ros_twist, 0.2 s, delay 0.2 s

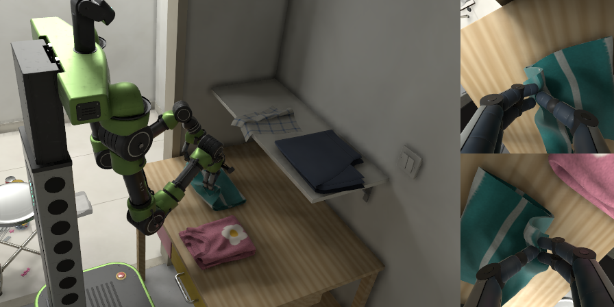R 484 -42 847, -6 0 -100, -80 -60 5, 0, tips 0 -7 142, 12 9 144, -12 7 144. L 484 146 848, -8 0 -100, 89 -45 -7, 0, tips 0 7 142, 12 -7 144, -12 -9 145. Base. Camera -274 -1381 2104, 43 69 -58, 88 -46 10

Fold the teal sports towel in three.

right_twist: {linear: {x: 0.088, y: -0.001, z: -0.048}, angular: {x: -0.01, y: 0.04, z: -0.02}}
right_gripper: {position: 0.000}
right_thumb: {thumb_x: 0.000, thumb_y: 0.000, thumb_z: 0.000}
right_index: {index_x: 0.000, index_y: 0.000, index_z: 0.000}
right_middle: {middle_x: 0.000, middle_y: 0.000, middle_z: 0.000}
left_twist: {linear: {x: 0.093, y: 0.002, z: -0.047}, angular: {x: 0.03, y: 0.08, z: 0.00}}
left_gripper: {position: 0.000}
left_thumb: {thumb_x: 0.000, thumb_y: 0.000, thumb_z: 0.000}
left_index: {index_x: 0.000, index_y: 0.000, index_z: 0.000}
left_middle: {middle_x: 0.000, middle_y: 0.000, middle_z: 0.000}
cmd_vel: {linear: {x: 0.000, y: 0.000}, angular: {z: 0.00}}
